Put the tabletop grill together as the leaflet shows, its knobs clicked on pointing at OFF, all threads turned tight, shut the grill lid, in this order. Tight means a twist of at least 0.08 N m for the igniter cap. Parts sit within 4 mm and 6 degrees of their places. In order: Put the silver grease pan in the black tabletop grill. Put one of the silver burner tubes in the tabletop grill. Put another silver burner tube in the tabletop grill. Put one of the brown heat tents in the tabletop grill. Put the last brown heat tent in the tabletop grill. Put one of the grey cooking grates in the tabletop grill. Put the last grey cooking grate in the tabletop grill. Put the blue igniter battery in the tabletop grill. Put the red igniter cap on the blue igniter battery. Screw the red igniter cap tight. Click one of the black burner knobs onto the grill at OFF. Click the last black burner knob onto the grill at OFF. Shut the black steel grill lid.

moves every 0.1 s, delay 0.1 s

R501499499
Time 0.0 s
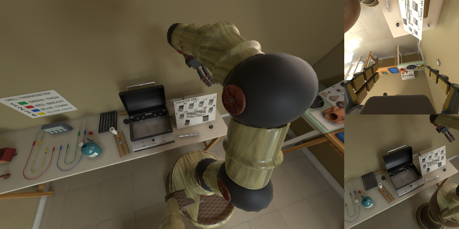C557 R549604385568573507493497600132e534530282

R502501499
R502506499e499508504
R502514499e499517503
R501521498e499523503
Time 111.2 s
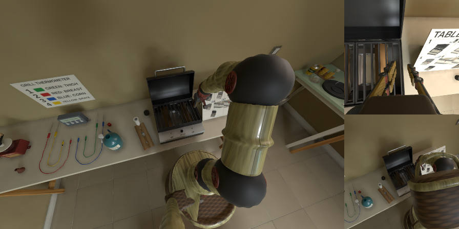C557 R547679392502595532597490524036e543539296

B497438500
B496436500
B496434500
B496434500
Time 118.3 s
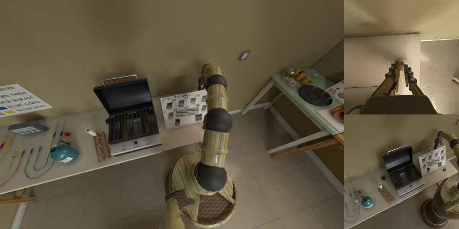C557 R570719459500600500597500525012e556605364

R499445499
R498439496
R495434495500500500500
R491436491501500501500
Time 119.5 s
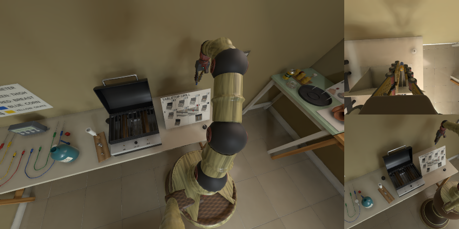C557 R548661440498599512597499525012e544555333

R454479459505500503500
R454480458504500503500
R454481458504500503500
R454483457504500502500
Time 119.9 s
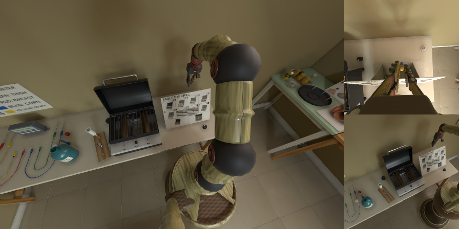C557 R529653423495598520597500524012e538542313

R454485457504499502500
R454487456504499503500
R455491456503499503500
R455495456502499503500
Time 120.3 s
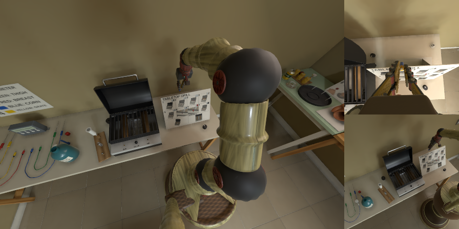C557 R510647406492596527597501525012e534535294

R456502455501499504500
R457508455500499504500
R459514455498499503500
R460518455497498503500
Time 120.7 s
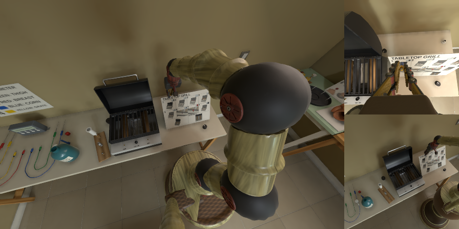C557 R492648387488595530597504526012e534533280

R460521455495498502500
R460520455494499501500
R460518455494499500500
R460518454494499499500
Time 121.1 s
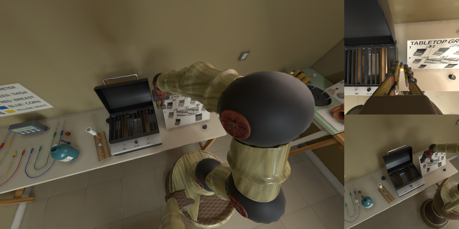C557 R475656369487596525596506527012e532533277

R459517454493500498500
R459516454492500498500
R458515455491500497500
R459515454491500497500
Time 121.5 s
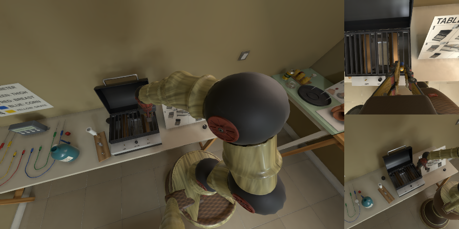C557 R458664350490598517596505526012e526535278

R458514454491500496500
R460515455491500496500
R466522463492501497500
R475529473494501498500
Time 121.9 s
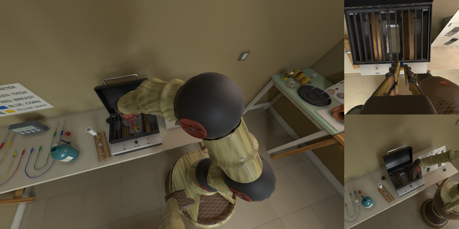C557 R441670331498600506597501526012e513538281

R487529485496500499500
R496524493
R500513499
R502504499
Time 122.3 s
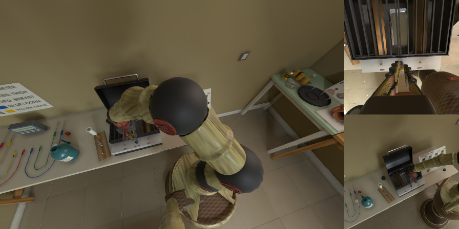C557 R434682323500600500597499525012e503543285

hold
hold
Re499509501
hold
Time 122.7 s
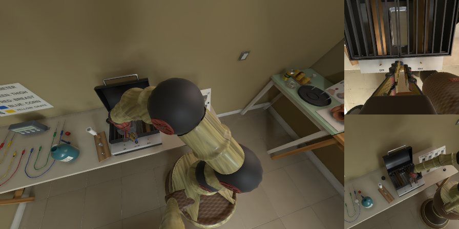C557 R434684323500600500597500525012e502543285

R501499499
R501500497
R500501495
R500502495
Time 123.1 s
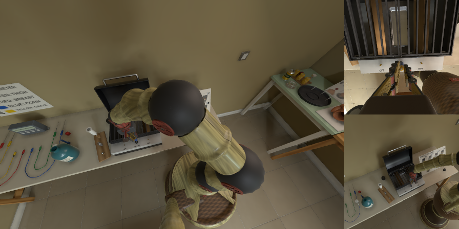C557 R434684323500600500597500525012e502544285

R500502496
R501501497
R501502498
R501503498
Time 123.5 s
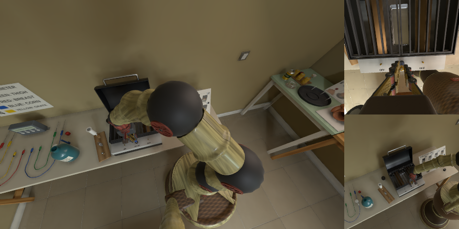C557 R433685321500600500597500525012e502545285

R501504499
R501504499
R502504499
R502504499
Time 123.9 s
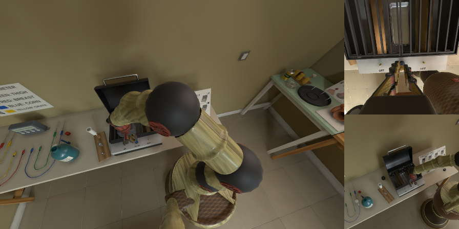C557 R433688321500600500597500525012e500546286

R502504500
R501504500
R501504499
R501504499
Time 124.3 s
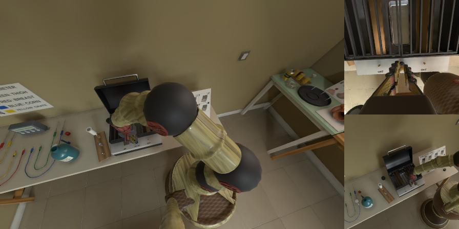C557 R433690321500600500597500525012e499547286

R501504499
R501504499
R501504500
R501504500
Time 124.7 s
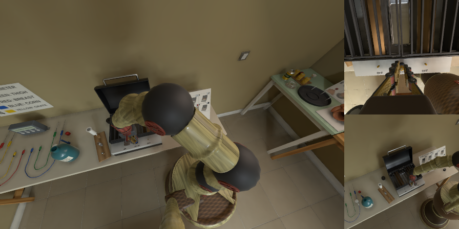C557 R433693321500600500597500525012e498548287

R501504500
R501504499500500501500
R501504499
R501504499
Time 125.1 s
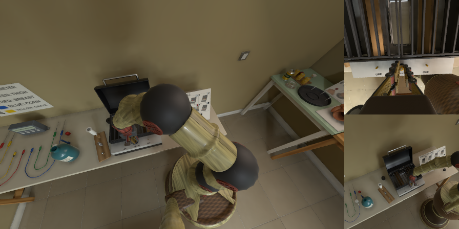C557 R433695321500600500597500525012e497549288

hold
R501500500
hold
Re499506501
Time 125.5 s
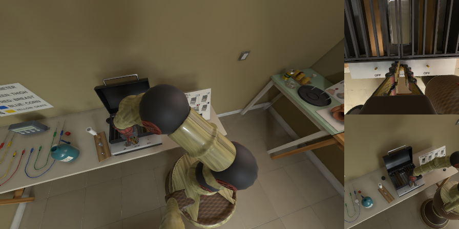C557 R433697321500600500597500525012e496549288

hold
hold
R501499499500500500514
hold
hold
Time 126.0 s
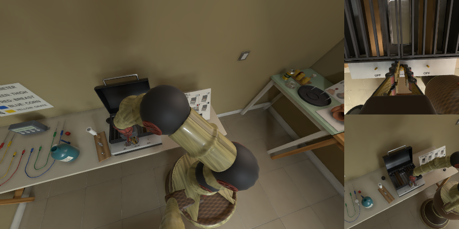C557 R433697321500600500597500525012e496550288

hold
hold
hold
hold
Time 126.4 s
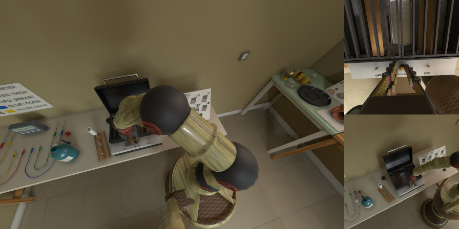C557 R433697321500600500597500525026e496550288

hold
hold
R501486499
R501472498501500501525
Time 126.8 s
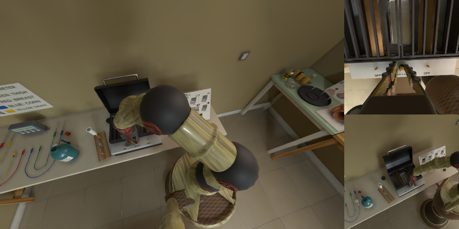C557 R433697321500600500597500525026e496550288

R502461495503500505500
R504462492505500509500
R503470493507500513500
R501481497509500516500
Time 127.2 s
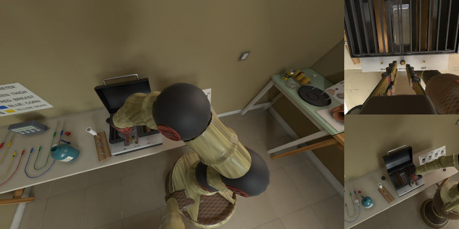C557 R434684319493600504597506525027e508543281

R499489504508500514500
R497491509505500510500
R497494508503500506500
hold
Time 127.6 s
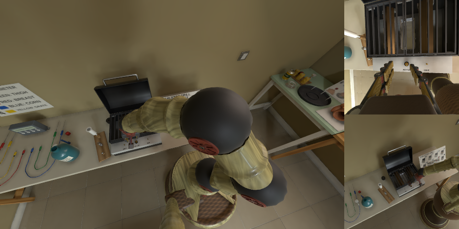C557 R432678321474596514594522527052e517540276

R502499499
hold
R502498499
hold
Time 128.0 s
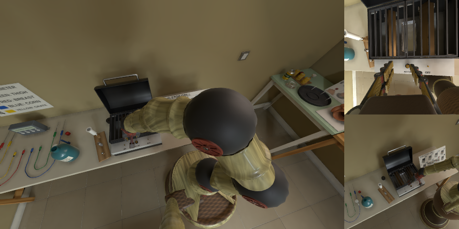C557 R432678321472595515593523527052e519540276

R502498500
R503498500
R503498500
hold
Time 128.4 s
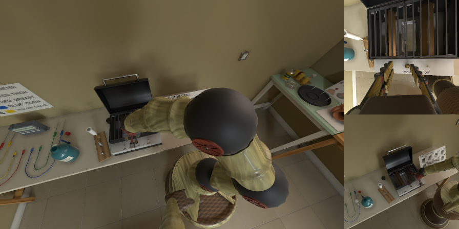C557 R433678322472595515593523527052e519539275

hold
hold
B500503500
B500509500
B501516500
